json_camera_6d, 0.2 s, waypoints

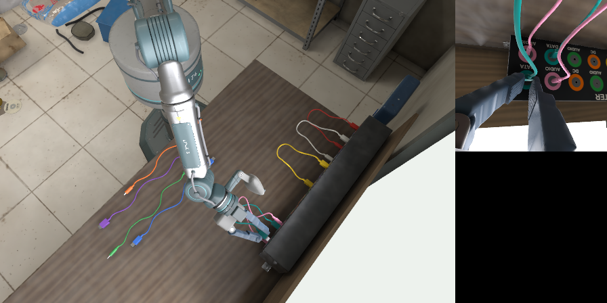R 106 239 928, 74 60 30, 61 -79 10, 13. Base. Camera 1067, 1 -38 -92
{"arm": {"position": [0.106, 0.239, 0.928], "rotation": [-0.299, -0.113, 0.947, 0.607, -0.788, 0.098], "gripper": 0.013}, "base": [0.000, 0.000, 0.000]}

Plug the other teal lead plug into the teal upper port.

{"arm": {"position": [0.110, 0.241, 0.927], "rotation": [-0.305, -0.115, 0.946, 0.609, -0.787, 0.101], "gripper": 0.000}, "base": [0.000, 0.000, 0.000]}
